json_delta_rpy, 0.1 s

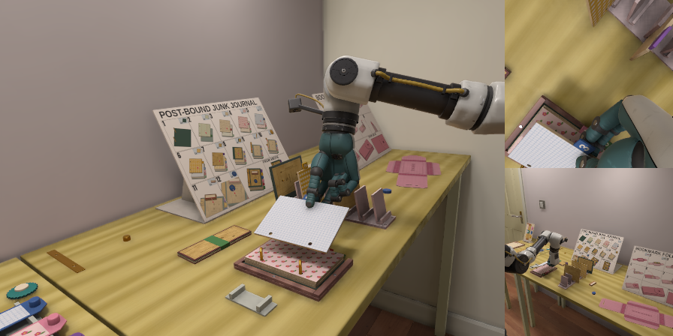R 534 -199 872, 27 78 -57, -19 -53 -82, 0, tips 15 40 123, 23 52 125, 7 52 125, -10 43 56, -22 42 51. Base. Camera 437 377 1092, 33 -91 -25, -94 -32 -5

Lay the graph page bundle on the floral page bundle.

{"arm": {"position": {"x": 0.7, "y": 1.9, "z": -1.6}, "rotation": {"roll": 1.4, "pitch": -0.5, "yaw": -0.3}}}
